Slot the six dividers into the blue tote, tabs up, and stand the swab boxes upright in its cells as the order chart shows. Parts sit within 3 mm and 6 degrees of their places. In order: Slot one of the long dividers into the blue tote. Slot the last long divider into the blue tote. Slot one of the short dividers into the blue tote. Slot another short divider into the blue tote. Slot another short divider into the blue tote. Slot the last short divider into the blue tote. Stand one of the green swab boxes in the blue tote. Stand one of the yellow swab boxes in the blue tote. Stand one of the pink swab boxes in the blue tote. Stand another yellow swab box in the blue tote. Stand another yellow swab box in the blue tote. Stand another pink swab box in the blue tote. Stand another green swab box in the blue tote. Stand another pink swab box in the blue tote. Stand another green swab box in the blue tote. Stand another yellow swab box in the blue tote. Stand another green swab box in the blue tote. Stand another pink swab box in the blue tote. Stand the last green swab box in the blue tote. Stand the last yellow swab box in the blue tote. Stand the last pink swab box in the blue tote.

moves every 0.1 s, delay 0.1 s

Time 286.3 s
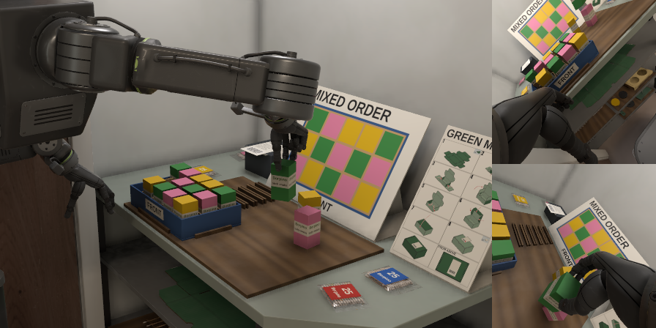C519 R513624606501600498537502593037t512513605i520562606m505562605r492535550l482534545e513562512 L409659616494600495413492452081t513510603i518411604m503410605r489410602l476412586e324612575

R445500538499475500500
R446499538499476501500
R446499538500476501500
R446499538500476501500
R445499538500475500500e491499548
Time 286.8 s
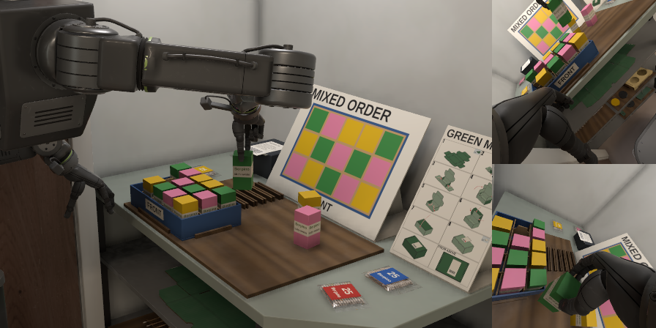C519 R490624622501600497503503600037t512513605i520562606m505562605r492535550l482534545e512563530 L409659616494600495413492452081t513510603i518411604m503410605r489410602l476412586e324612575

R446499537500475500500e488497550
R446499537500475500500
R446499537500475501500
R446499538500476500500
R446499537500476500500
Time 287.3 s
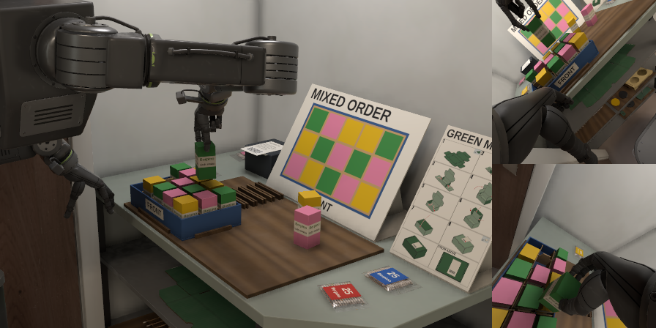C519 R468624638502600497467504594037t512513605i520562606m505562605r492535550l482534545e506563552 L408659616494600495413492452081t513510603i518411604m503410605r489410602l476412586e324612575

R448500536500477500500
R457505529500481501500
R470510520500486501500
R483509510
R493505503
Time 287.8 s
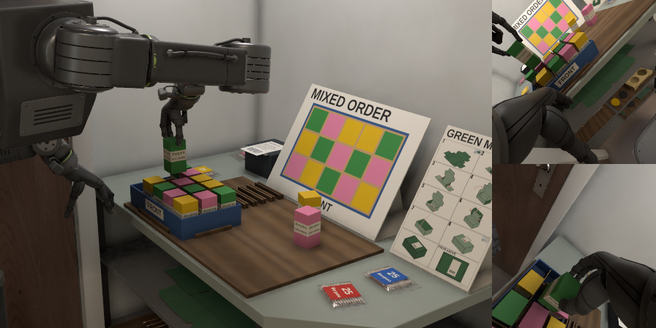C519 R452627650502600496444504583037t512513605i520562606m505562605r492535550l482534545e496567567 L408659617494600495413492452081t513510603i518411604m503410605r489410602l476412586e324612575

hold
hold
hold
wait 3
R501500498
hold
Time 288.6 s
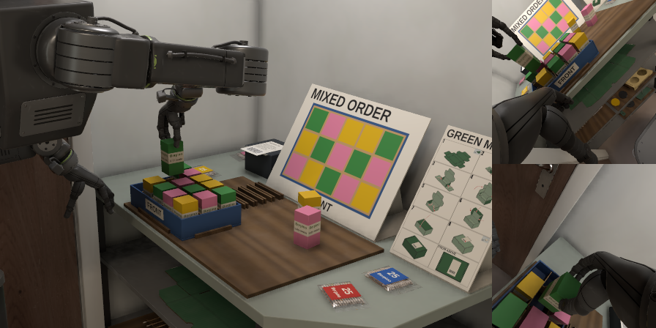C519 R452627650502600497444504583037t512513605i520562606m505562605r492535550l482534545e495568567 L408659616494600495413492452081t513510603i518411604m503410605r489410602l476412586e324612575

hold
R500499498
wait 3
R499508500499498499500
R498517502498498498500e492505508
R497525501498498498500
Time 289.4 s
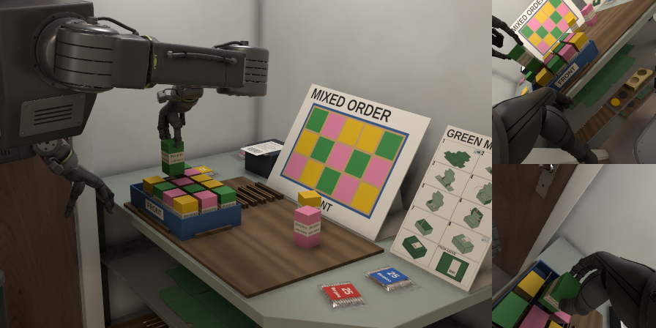C519 R452628650503600496443504582037t512513605i520562606m505562605r492535550l482534545e495569568 L408659616494600495413492452081t513510603i518411604m503410605r489410602l476412586e324612575

R498528501
R499530499
R500532499
R500531498
R499529498500499500500
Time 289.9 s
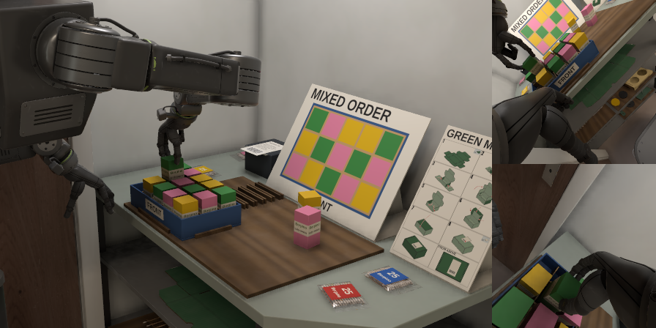C519 R452642651504600495442507581037t512513605i520562606m505562605r492535550l482534545e491575569 L408659616494600495413492452081t513510603i518411604m503410605r489410602l476412586e324612575

R499523499
R499517499t499507499i499496499m501497499
hold
hold
R500500499
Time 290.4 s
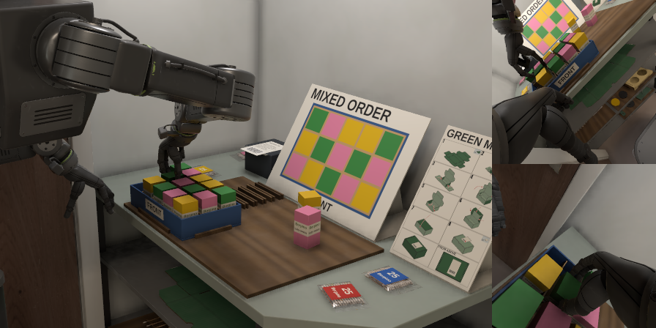C519 R451649651504600495442507581037t511512605i520562605m506562605r492535550l482534545e489580569 L408659616494600495413492452081t513510603i518411604m503410605r489410602l476412586e324612575

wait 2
Rt501506500i500497500m500498500
R499499500t500502500i500499500m500499500
Rt500499500i500501500m500501500
Rt500499500i500501500m500501500
Rt500498500i500502500m500502500
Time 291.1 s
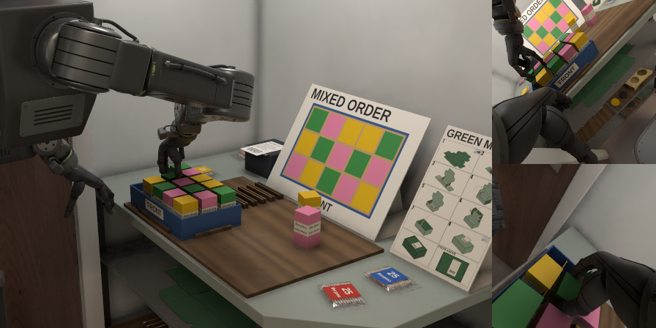C519 R451649651504600495442507581040t511511605i520563606m506563605r492535550l482534545e489580569 L408659616494600495413492452081t513510603i518411604m503410605r489410602l476412586e324612575

R500498499t500498500i500503500m500503500
R500490499t500498500
R503482498500501500500e507487499
R515476494501503500500e515483492
R530476489501505501500e522483483
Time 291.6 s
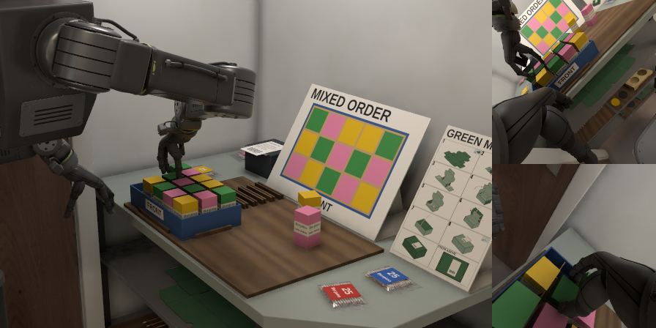C519 R453644651504600495443506582045t511509605i520566606m506566605r492535550l482534545e491576569 L408659616494600495413492452081t513510603i518411604m503410605r489410602l476412586e324612575

R547483483501507501500t501502500i500502500m500501500r500500502l500499502
R559491479501507501500r500499503l500499503
R566497476501507501500m499501500r500498503l500499503
R568500476501507501500t501501500r500499502l501499502
R569501476501508501500r500500502l501500501e518502465
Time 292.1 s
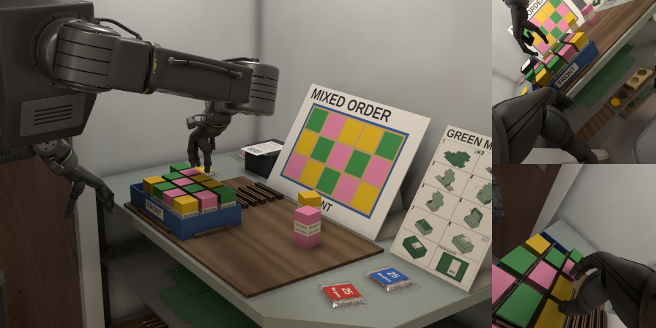C519 R479640642502600497452504587044t512511605i520568606m505567605r492533554l482532549e501574555 L409659616494600495413492452081t513510603i518411604m503410605r489410602l476412586e324612575

R569501476501508500500l500500501e515501468
R569501476501508500500e512502471
R569501476501507500500r500500501l500500501e509503474
R568501476501507501500e507503478
R568501476501507501500e505502484
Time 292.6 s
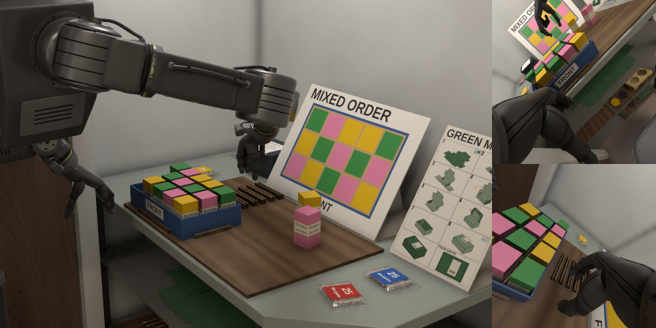C519 R505641633501600498460502592044t512511605i520568606m505567605r492533555l482532550e506575543 L408659616494600495413492452081t513510603i518411604m503410605r489410602l476412586e324611575

R568503476502508500500
R565505477501507500500
R555507480501506500500
R541508485501505500500
R524506492
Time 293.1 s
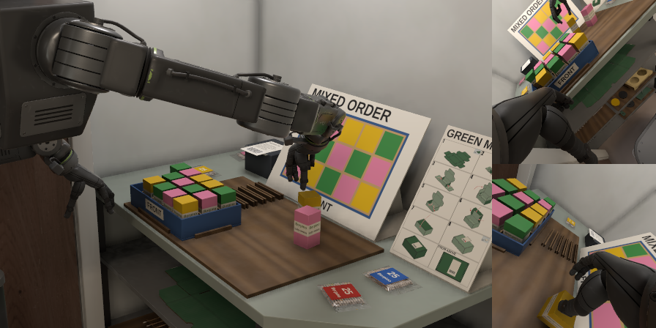C519 R530643624499600500469500595044t512511605i520568606m505567605r492533555l482532550e506578541 L409659616494600495413492452081t513510603i518411604m503410605r489410602l476412586e324612575

R511503496
hold
hold
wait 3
R498499500
hold
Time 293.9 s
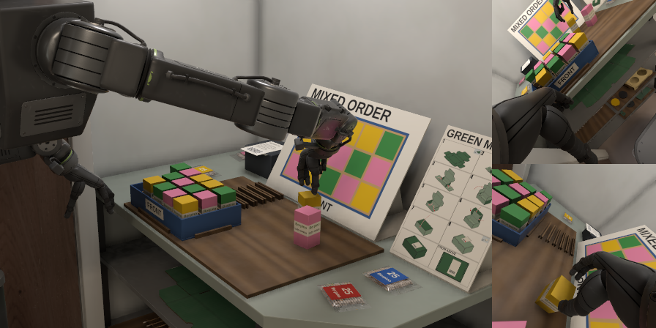C519 R533644623500600500471500596044t512511605i520568606m505567605r492533555l482532550e506579541 L409659616494600495413492452081t513510603i518411604m503410605r489410602l476412586e324612575

R498499500
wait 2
R499505500t500497500i500503500m500503500
R500510500
R500514499m500503500
R500513499
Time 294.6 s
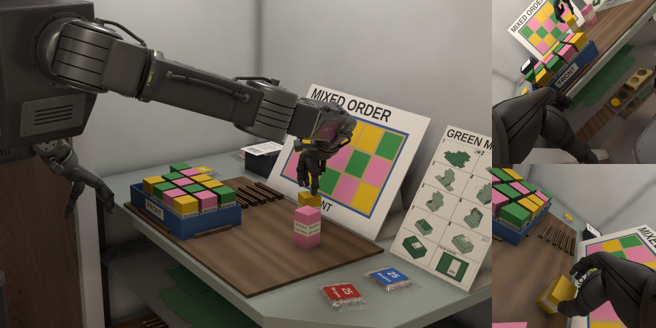C519 R533647624500600500471500596049t512508605i520570606m505570605r492533555l482532550e505580543 L409659616494600495413492452081t513510603i518411604m503410605r489410602l476412586e324612575

R500509499
hold
hold
hold
R499500499499499499500t500503500i500498500m500497500
Rt500505500i500495500m500495500
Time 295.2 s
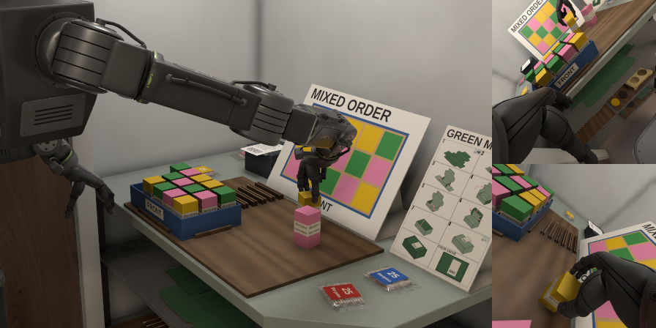C519 R533649623500600500470500596049t512508605i520570606m505570605r492533555l482532550e504582544 L409659616494600495413492452081t513510603i518411604m503410605r489410602l476412586e324612575

Rm500495500
Rt500504500i500495500m500495500
Rt500504500i500495500m500495500
Rt500504500i500494500m500495500
Rt500501500i500499500m500499500
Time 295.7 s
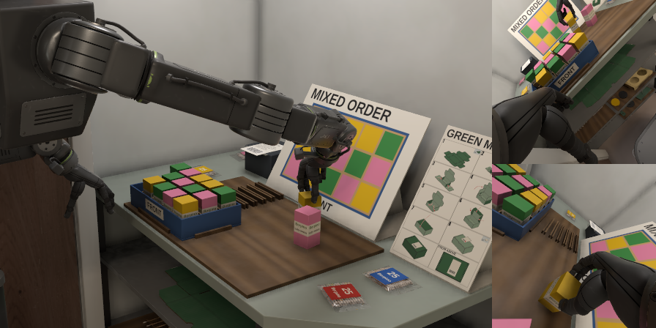C519 R533649623500600499470501595039t512513605i520564606m505564605r492533555l482532550e504581544 L409659616494600495413492452081t513510603i518411604m503410605r489410602l476412586e324612575

Rt501507499i500498499m500498499r500501499l500501499
R499497500m500499499r500500498l501500498
R499493500t501508499i499496499m500497499r500500497l501500498
R499481500m500496499l501500498
R499467499t500506499r500500498l500500498
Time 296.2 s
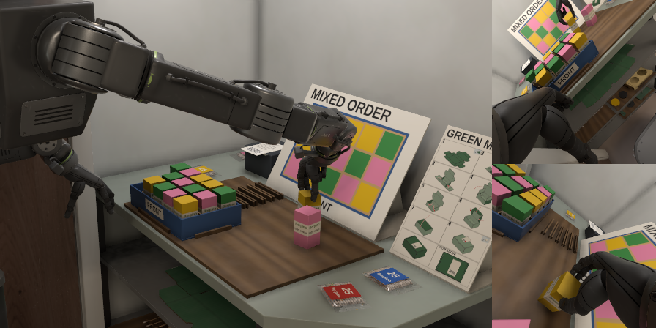C519 R533646624501600499470501595037t513514605i520564605m505564605r492534552l483533548e504580543 L409659616494600495413492452081t513510603i518411604m503410605r489410602l476412586e324612575

R499450499r500500498l500500498e515472485
R497439500500499500500
R484443506500497500500
R468454512499495500500
R451473520499494500500i500496500r500501499l500501499
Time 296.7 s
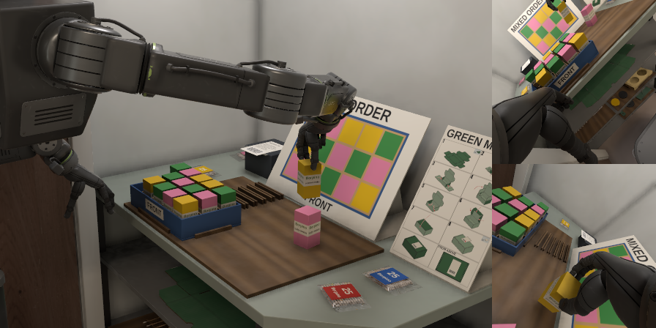C519 R529627625501600499467501595037t513513604i520563605m505563605r492533551l482533546e509569538 L409659616494600495413492452081t513510603i518411604m503410605r489410602l476412586e324612575

R441486524499494500500
R435495526499494500500e497493516
R433499527499494500500
R432500527499494500500
R432500527499494500500
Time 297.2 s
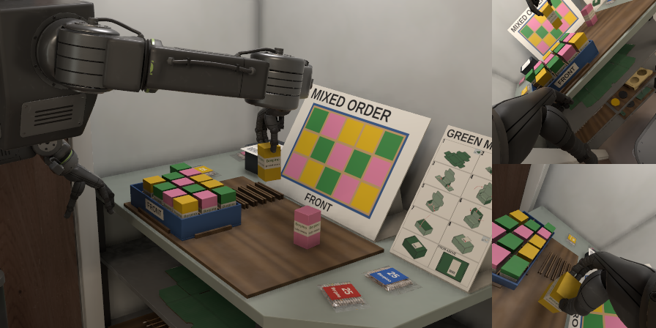C519 R501624637502600497459503591037t512513604i520563606m505563605r492534550l482534545e508566544 L409659616494600495413492452081t513510603i518411604m503410605r489410602l476412586e324612575

R432499527499494500500
R432499527500494500500e485496534
R432499526500494500500
R433499526500494500500
R433500526499494500500
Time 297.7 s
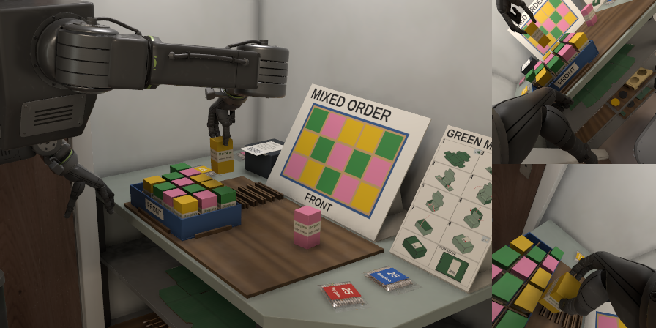C519 R476624647502600496452504587037t512513604i520563606m505563605r492534550l482534545e502565558 L408659616494600495413492452081t513510603i518411604m503410605r489410602l476412586e324612575

R433499527499494500500
R433500526499494500500e467499541
R436500525500494499500
R448505520500495499500e469508528
R464509513e476516518
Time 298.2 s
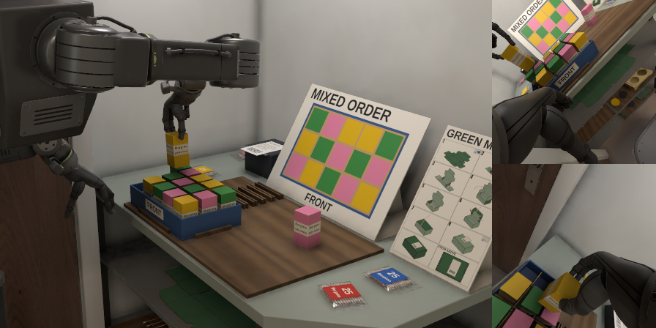C519 R450624659504600495444506583037t512513604i520563606m505563605r492534550l482534545e489565574 L408659616494600495413492452081t513510603i518411604m503410605r489410602l476412586e324612575

R480509506
hold
hold
R500500499
hold
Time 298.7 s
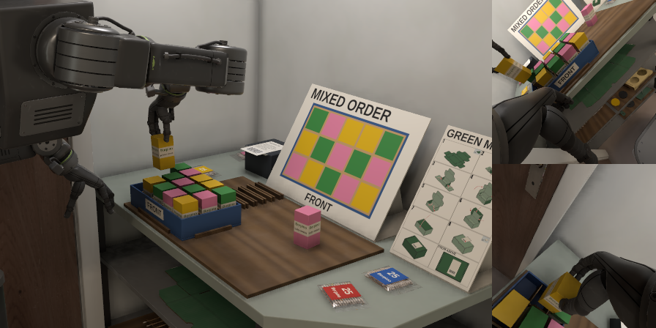C519 R445627661504600495444506582037t512513604i520563606m505563605r492534550l482534545e485569577 L408659616494600495413492452081t513510603i518411604m503410605r489410602l476412586e324612575

hold
R500508499500499501500e497511499
R500517499500498502500e494521498
R500525499e492525498
R500528499
R499530499
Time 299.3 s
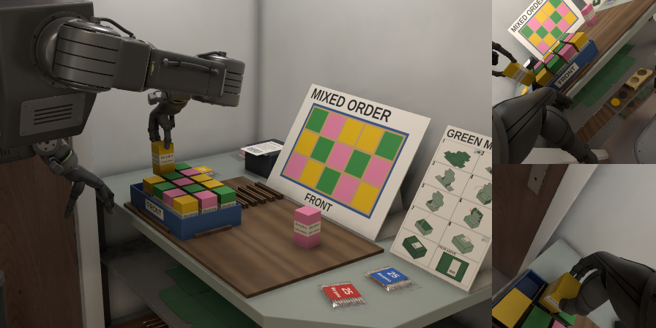C519 R445634661502600495442505581037t512513604i520563606m505563605r492534550l482534545e483576576 L408659616494600495413492452081t513510603i518411604m503410605r489410602l476412586e324612575

R499532499
R500531498
R500529498
R500522498
R500516499
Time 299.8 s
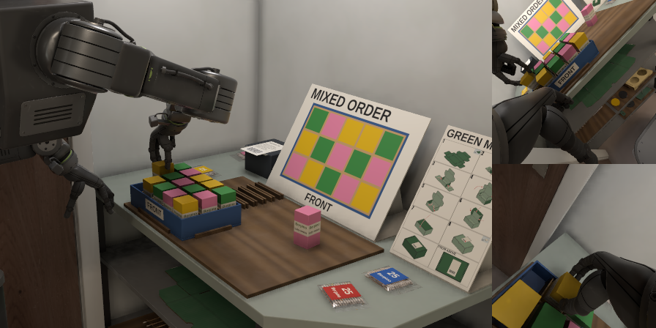C519 R445647661502600495442505581037t512513604i520563606m505563605r492534550l482534545e479583576 L408659616494600495413492452081t513510603i518411604m503410605r489410602l476412586e324612575

R500509499
hold
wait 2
R499500499t500504500i500498500m500499500
R499500500t500501500i500500501m500500501
Rt500499500i500501500m500501500
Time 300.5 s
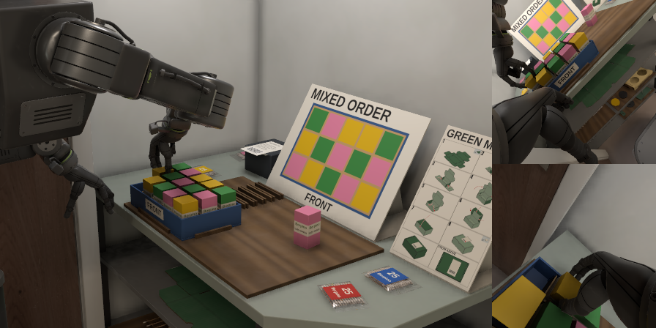C519 R445649661502600495442505581038t512513604i520563606m505563605r492534550l482534545e478584576 L408659616494600495413492452081t513510603i518411604m503410605r489410602l476412586e324612575

Rt500498500i500502500m500502500
Rt500498500i500503499m500503499
R500498499t500498500
R500490499
R502482497
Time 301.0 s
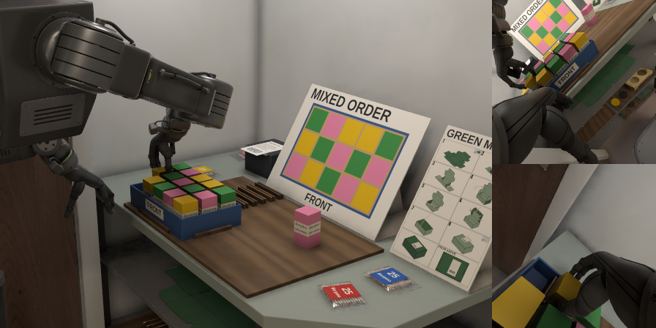C519 R444649661502600495442505581044t512510604i520566605m505566605r492534550l482534545e478584576 L408659616494600495413492452081t513510603i518411604m503410605r489410602l476412586e324612575

R511476491501499500500
R523475482501498500500e530486482
R537482472501497501500t500501500i500501500r500500502l500500501e537490472
R548490464m500501501e539494464
R555498460500497501500e537499459
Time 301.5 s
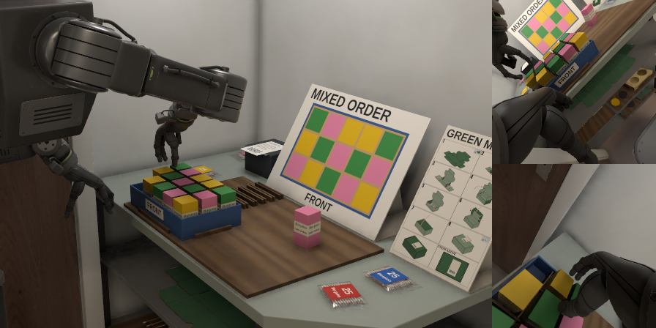C519 R452640655502600496440504580044t512510604i520567605m505567605r492534551l482534546e489580568 L408659616494600495413492452081t513510603i518411604m503410605r489410602l476412586e324612575

R557500458500497501500r500500502l500500501e534500456
R557501458501497501500l500500501
R557500458501497500500l500500501
R557500458501497500500r500500502l500500501
R556501458500497500500l500500501
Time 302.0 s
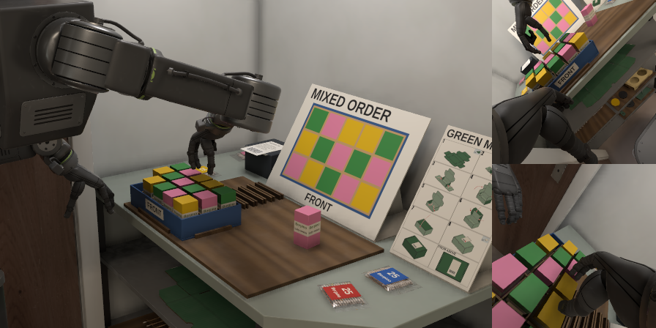C519 R476640638501600498437502578044t512511604i520567605m505568606r492534553l482534547e502580549 L408659616494600495413492452081t513510603i518411604m503410605r489410602l476412586e324611575

R556501459500497501500r500500502l500499503e515498462
R556501459
R557501459500497500500
R557501459
R556500459501497500500
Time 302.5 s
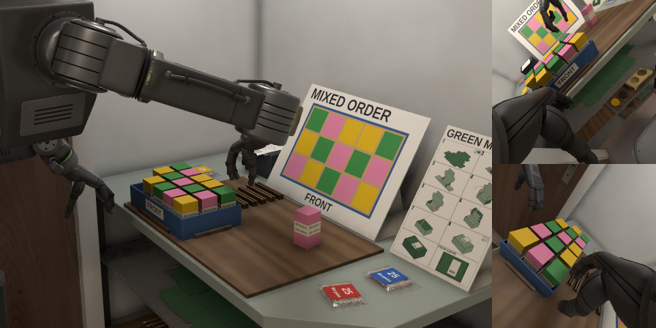C519 R500641621501600499434501575044t512511604i520567605m505568606r492534555l482533550e507580534 L409659616494600495413492452081t513510603i518411604m503410605r489410602l476412586e324611575

R556500459
R555503459501497501500e504497483
R553506461
R545508467500498500500
R534508475500498500500
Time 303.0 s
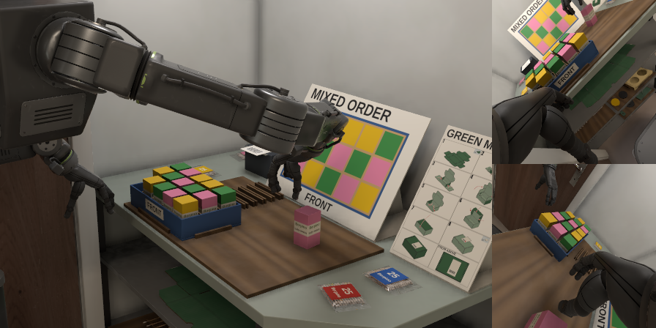C519 R523642605500600500432500573044t512511604i520567605m505568606r492534555l482533550e508579526 L409659616494600495413492452081t513510603i518411604m503410605r489410602l476412586e324611575

R519506485
hold
R501500498500500499500
hold
R499499500
